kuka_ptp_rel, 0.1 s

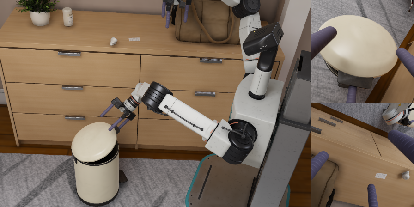R joints 156 35 54 75 15 -145 89, 533 -266 992, 0 0 -100, -1 100 0, 116. L joints 106 -7 46 74 -73 -97 11, 721 32 487, 50 56 -66, 87 -32 38, 116. Torso joints 325. Camera 43 1346 1810, 25 -74 -62, -93 -36 6

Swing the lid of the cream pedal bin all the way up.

R: PTP_REL {A1 -2.28, A2 -0.98, A3 1.71, A4 -2.67, A5 -2.06, A6 -0.02, A7 -2.46}
L: PTP_REL {A1 1.60, A2 1.87, A3 1.18, A4 0.21, A5 0.93, A6 -0.28, A7 -2.43}
